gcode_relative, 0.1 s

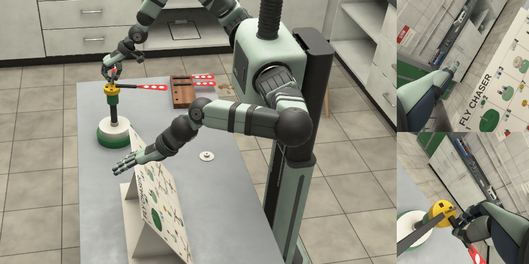R 522 -306 252, 3 -7 -100, 100 2 3, 10, tips 13 27 105, 20 52 106, 4 50 105, -8 36 47. L 470 313 320, 1 0 -100, -96 27 0, 25, tips 47 -87 62, 23 -120 82, 3 -129 85, -15 -122 82. Base. Camera 590 1368 1292, -19 -77 -61, -98 21 4

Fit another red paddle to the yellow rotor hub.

T1 G91 G1 X0.0 Y0.0 Z0.0 A0.0 B0.0 C0.0 S12.3
T1 M100 (middle) 0.0 1.5 0.3
T2 G91 G1 X0.0 Y0.0 Z0.0 A0.0 B0.0 C0.0 S24.5
